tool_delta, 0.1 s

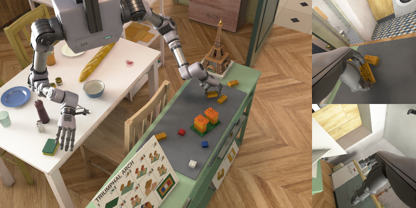R -425 1253 949, -18 71 -68, 33 -61 -72, 96, tips 15 -12 123, 26 105 124, 5 106 125, -16 106 122, -40 102 103. L 301 1505 1518, 0 100 0, -98 0 -20, 57, tips 14 -11 125, 24 -83 125, 5 -83 125, -11 -41 60, -27 -38 55. Base. Camera 2356, -2 72 69, 100 3 0

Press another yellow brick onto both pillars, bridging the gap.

R500500500 L534519476500500489485t506454486i498526495m500523494r500500498l500500499 B500500500
